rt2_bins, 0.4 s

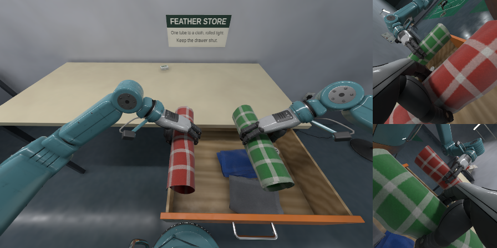R 423 -238 903, 0 15 -99, 0 99 15, 70, tips 15 0 124, 21 85 125, 4 85 126. L 423 13 903, 0 -14 -99, 1 99 -14, 69, tips 15 -5 124, 21 -89 125, 4 -90 125. Base. Head 0 49. Camera 184 1 1269, 66 0 -75, 0 -100 0

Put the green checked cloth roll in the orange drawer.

0 128 128 128 128 128 128 109 128 128 128 128 128 128 128 128 128 128 128 128 128 128 128 111 128 128 128 128 128 128 128 128 128 128 115 128 128 128
